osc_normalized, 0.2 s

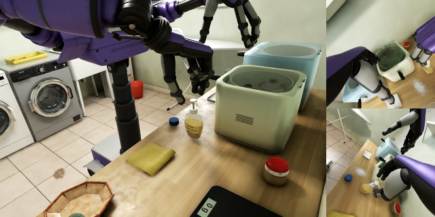R 760 -293 196, 13 8 -99, 19 98 11, 58, tips 26 40 218, 42 124 220, 11 124 219, -17 70 115, -37 69 104. L 763 -35 328, 0 0 -100, -100 0 0, 168, tips 26 19 216, 37 -182 218, 7 -183 219, -22 -184 213, -49 -181 180. Camera 1149 -890 515, -58 67 -47, 78 62 -7

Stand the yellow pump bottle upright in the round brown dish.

[0.017, 0.062, -0.160, 0.000, 0.025, 0.002, 0.30, 0.000, 0.000, 0.000, 0.000, 0.000, 0.000, 0.000, 0.000, 0.000, 0.000, 0.000, 0.000, 0.000, 0.000, 0.000, -0.001, 0.000, 0.000, 0.000, 0.000, 0.000, -1.00, 0.000, 0.000, 0.000, 0.000, 0.000, 0.000, 0.000, 0.000, 0.000, 0.000, 0.000, 0.000, 0.000, 0.000, 0.000]
